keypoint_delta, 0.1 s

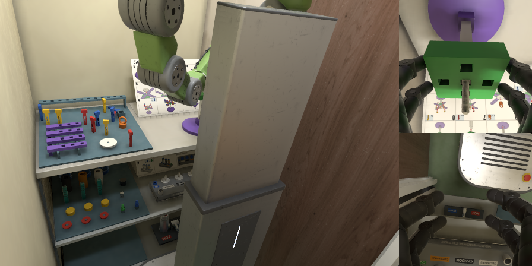R 177 804 938, 10 98 -18, -80 -3 -60, 50, tips 18 -33 147, 18 33 147, -18 33 147, -18 -33 147. L 79 436 1164, -15 93 33, -91 0 -41, 86, tips 18 52 147, 18 -50 147, -18 -50 147, -18 51 147. Base. Camera 1469, 6 49 87, 99 -13 0

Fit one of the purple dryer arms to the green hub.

R500500500503500502496500497i500500500m500500500r500499500 L500500500496499498504499502t500502500i500497500m500497500r500503500 B500500500
